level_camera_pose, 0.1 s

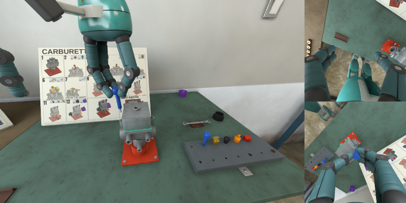R -72 78 196, 0 100 0, -89 0 46, 6, tips 0 -12 146, 12 11 147, -12 11 146. L -275 62 132, 1 100 1, 87 -1 49, 95, tips 0 56 146, 12 -55 147, -12 -56 147. Base. Head -9 29. Camera 283, 0 48 88, 100 0 0
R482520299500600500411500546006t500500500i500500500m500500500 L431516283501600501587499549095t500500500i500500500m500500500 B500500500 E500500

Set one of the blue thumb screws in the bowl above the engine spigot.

R482522299500600501411499546000t500509496i500492497m500493498 E501500
